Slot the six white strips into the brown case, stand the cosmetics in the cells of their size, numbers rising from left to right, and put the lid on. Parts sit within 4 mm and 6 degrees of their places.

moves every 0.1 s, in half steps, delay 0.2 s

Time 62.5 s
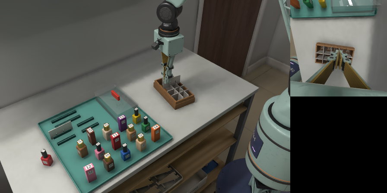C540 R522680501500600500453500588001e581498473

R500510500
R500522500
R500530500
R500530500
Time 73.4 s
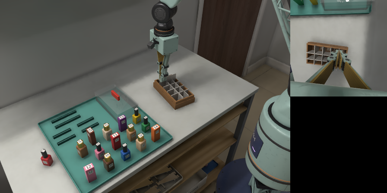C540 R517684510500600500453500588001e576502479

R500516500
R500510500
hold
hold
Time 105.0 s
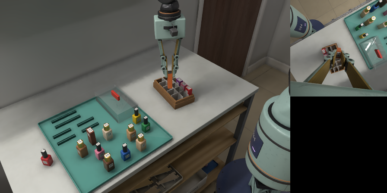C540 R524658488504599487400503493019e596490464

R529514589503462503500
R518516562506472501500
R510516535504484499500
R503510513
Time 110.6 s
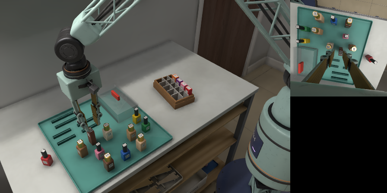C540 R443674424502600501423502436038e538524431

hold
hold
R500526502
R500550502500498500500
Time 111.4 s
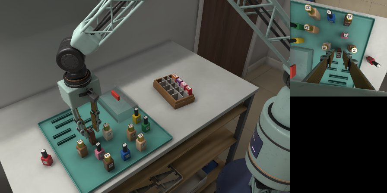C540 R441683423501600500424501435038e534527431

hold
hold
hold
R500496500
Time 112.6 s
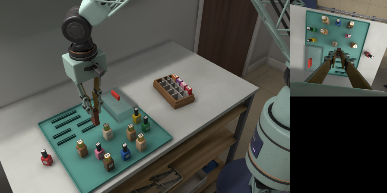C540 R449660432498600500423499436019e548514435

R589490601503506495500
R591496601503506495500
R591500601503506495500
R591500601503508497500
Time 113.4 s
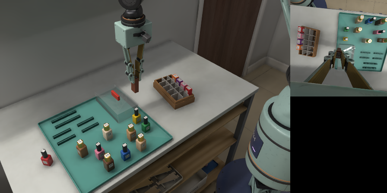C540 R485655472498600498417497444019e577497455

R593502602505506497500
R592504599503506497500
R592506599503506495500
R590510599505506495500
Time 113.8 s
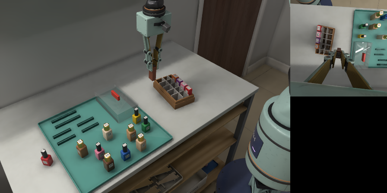C540 R507655497498600498415497448019e589492464

R580518588505506495500
R567522573505506495500
R541530546
R520530521
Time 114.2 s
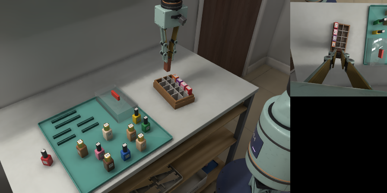C540 R523657515498600498413497451019e598491472

R507520506
hold
R500500500500500500500
hold
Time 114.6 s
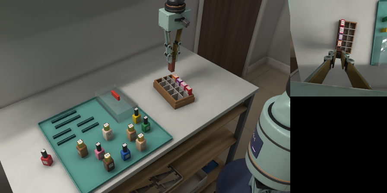C540 R529662521500600500412500452019e596492476

hold
R500520500
R501538502
R501540502
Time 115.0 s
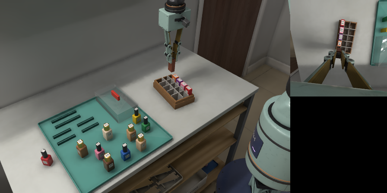C540 R529663522500600500412500452019e596492476

R501526502
R500518502
R500512500
R500506498
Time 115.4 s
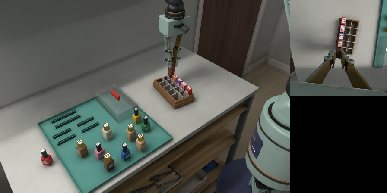C540 R529670522500600500412500452019e592495480

R499504496
R497506493
R497512495
R500520500
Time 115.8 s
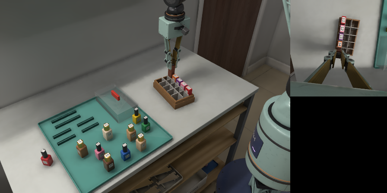C540 R529672522500600500412500452019e591495480

R501530502
R501536502
R500538502
R500532500
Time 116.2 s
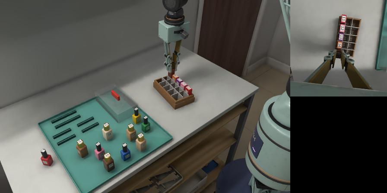C540 R529677521500600500412500452019e587497482

R500526500
hold
R500502500
hold
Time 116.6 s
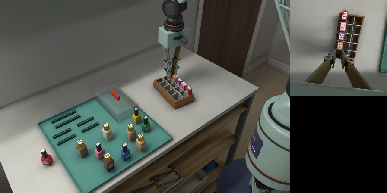C540 R529684521500600500412500452019e583500485

hold
R500502500500500500510
R500502500500500500508
hold
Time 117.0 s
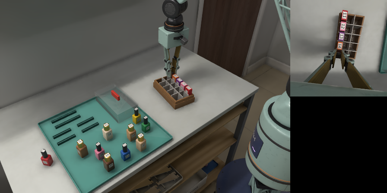C540 R529684521500600500412500452019e582500485

hold
R500484500
R500456500
R496442493500504500500
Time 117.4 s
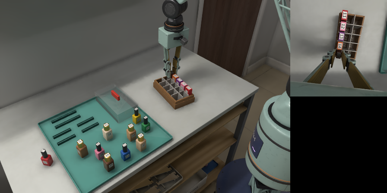C540 R529684521500600500412500452027e582500486

R486450482500508500500
R466468459500518500515
R443484429500530500500
R425496409500538500500
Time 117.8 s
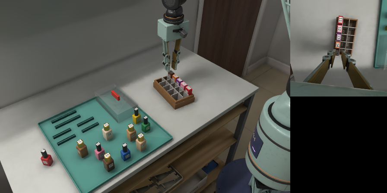C540 R527673519500600500410500457027e589496480

R419500399498542500500
R419500397498544501500
R417502397498544501500
R417500397495542503500
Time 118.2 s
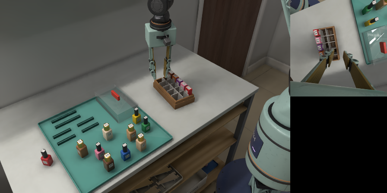C540 R511671498501600502401501485042e582496470

R417500397495542503500
R417500399495544503500
R417502397495544503500
R417502399495544505500
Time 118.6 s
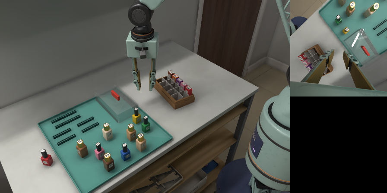C540 R493671476502600502402501519042e572500459

R417502397497542505500
R417504397497542503500
R417506397495544503500
R421508406495540503500
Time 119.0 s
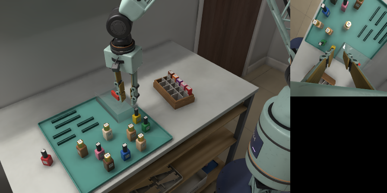C540 R475671453501600502413500550042e561505447

R431510416497534505500
R447514436497528505500
R466514459497518503500
R482512479495508503500
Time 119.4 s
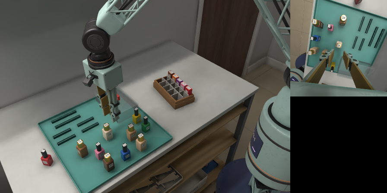C540 R460673433501600502431500573042e550512437

R494506492
hold
hold
hold
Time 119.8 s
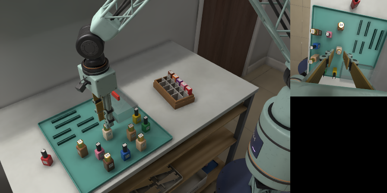C540 R456675429501600501436500577042e547515434

R500524500
R500546500500502500500
R498542501
R500516500500500500475
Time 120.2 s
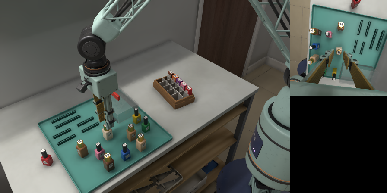C540 R456678429500600500436500577042e546516435

hold
hold
hold
hold
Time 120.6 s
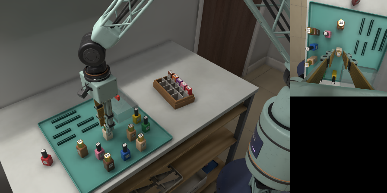C540 R456682429500600500436500577031e543518434

hold
R500496500
R500474500500500500490
R505448503500498500500
R525420516500488500500
R548406534500474500500
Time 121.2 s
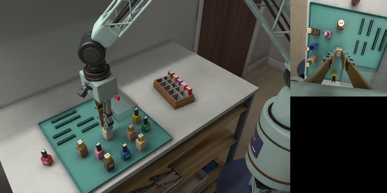C540 R456681429500600500436500577023e544517434

R577418551500462500500
R594442563500454498500
R603466569501448496500
R608480572501446494500
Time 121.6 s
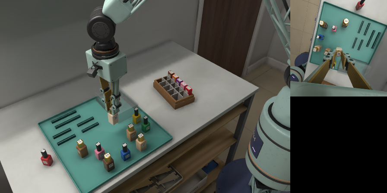C540 R464664434499600500426499567023e561505438

R610492575503444495500
R612496575503444495500
R610500573503444497500
R610502573503444495500
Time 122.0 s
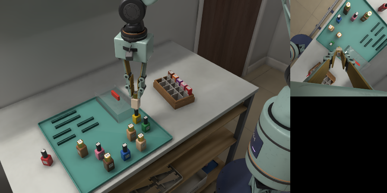C540 R489657452498600499404498528023e580495446

R610504575503444495500
R610506573503446495500
R598510566503452495500
R582512554505460495500
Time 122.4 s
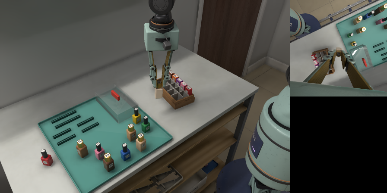C540 R513657468498600498401498485023e596488452

R555516537505472495500
R534516522505482497500
R514512511
R503504503501498496500
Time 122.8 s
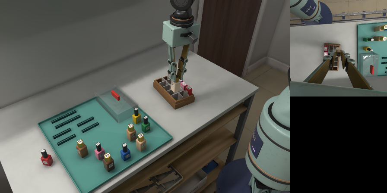C540 R530659479498600498409498458023e606486456

hold
hold
R498518501
R498538501
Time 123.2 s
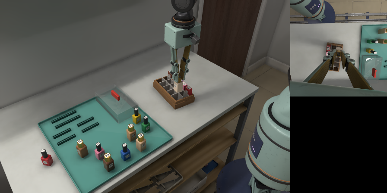C540 R533661481500600500412500453023e604486456

R498540500
R501526496
R501516496
R500512500
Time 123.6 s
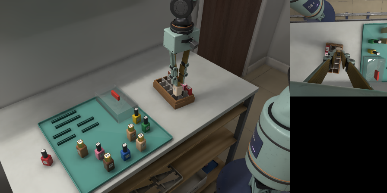C540 R533667481501600499412500453023e599488458

R500506502
R501504504
R501506504
R501510506
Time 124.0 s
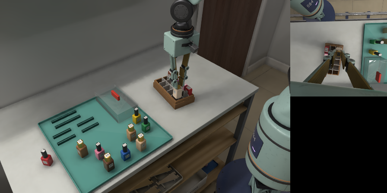C540 R533670481500600500412500453023e596489459

R500520502
R500528498
R501536496502498500500
R500538498
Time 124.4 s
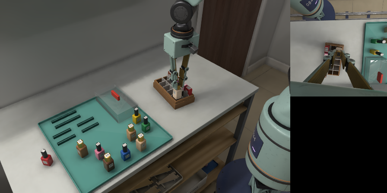C540 R533673482500600499412500453023e594490460

R500534500
R500524500
R500510500
hold
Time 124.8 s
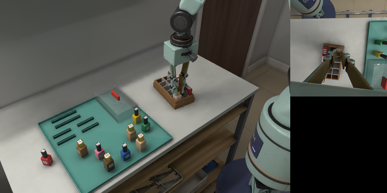C540 R533681481500600500412500452023e587493462

hold
R500502500500500500510
R500502500500500500508
hold
hold
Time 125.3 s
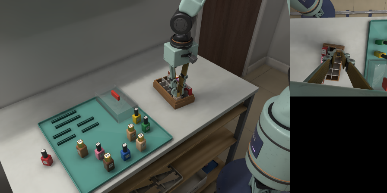C540 R533682481500600500412500452023e586494463

R500486500
R500458500
R494446488500508500500
R479456468500520500500
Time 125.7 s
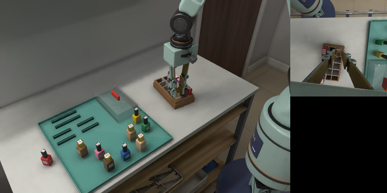C540 R533682481500600500412500452031e586493462

R462476442500532500511
R449488418498544500500
R439496408498552500500
R436500403498554500500
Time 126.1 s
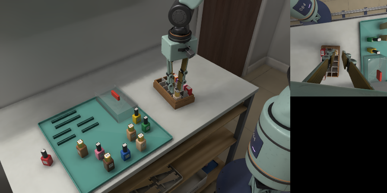C540 R529672475500600501406500465031e593490456

R437500401498554501500
R437500399495556503500
R436502397495558503500
R434502396495558503500
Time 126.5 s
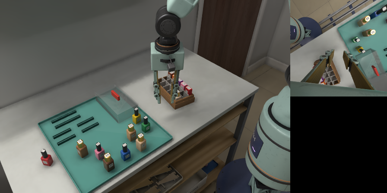C540 R515671454501600503400501505042e585492446

R430506393495558503500
R435508401495556503500
R443510409495550503500
R457512430493538503500
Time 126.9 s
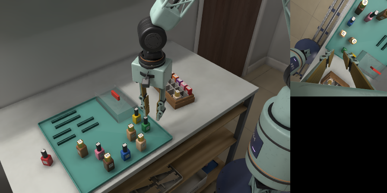C540 R503671434501600503410500543042e576497435

R471516456495524503500
R485514478495514503500
hold
hold
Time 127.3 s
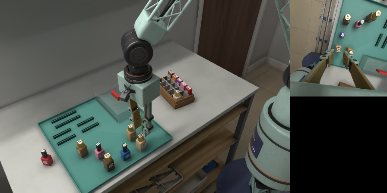C540 R492674416501600502429500571042e568501427

hold
R500504500
R500524500
R500544500
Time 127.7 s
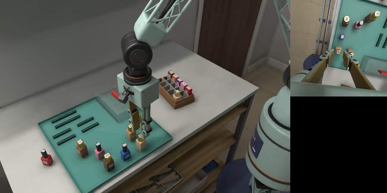C540 R491675415500600500432500573042e567502427

R498538500
R500516500500500502475
R500502500
hold
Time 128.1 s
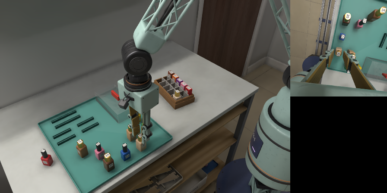C540 R491682415501600500432500573042e563505426

hold
hold
hold
R500496500
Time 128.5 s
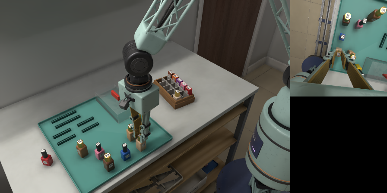C540 R491682415500600500432500573023e563504426

R500476500499500498500
R503452505497498497490
R511426523495488497500
R520412546494478499500
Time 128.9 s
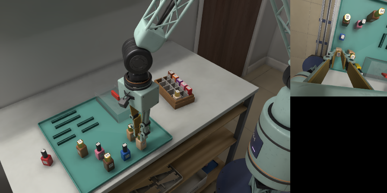C540 R491679415500600499432501573023e564504427

R533420571494466499500
R544440592496456499500
R549464606497450497500
R555476609497446497500
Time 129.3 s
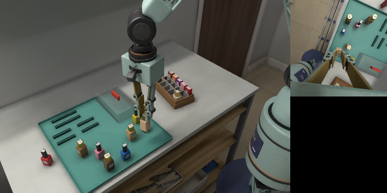C540 R496662427501600495418504557023e578495435

R550490610499446498500
R553496609500448500500
R553502609500448500500
R553502609500448500500
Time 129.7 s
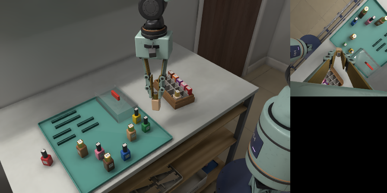C540 R508657450503599490402505520023e589491447

R551506608498448500500
R551506606498448500500
R547508599500452502500
R542512584501460502500
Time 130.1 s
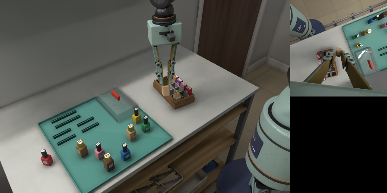C540 R517657471504599487401502486023e594490457

R529516560504470501500
R518518539506480499500
R510514519505490497500
hold
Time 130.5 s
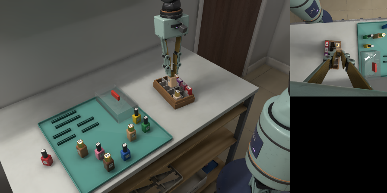C540 R526659490505599486411498455023e596490466

hold
hold
R500520502
R498538501500498502500
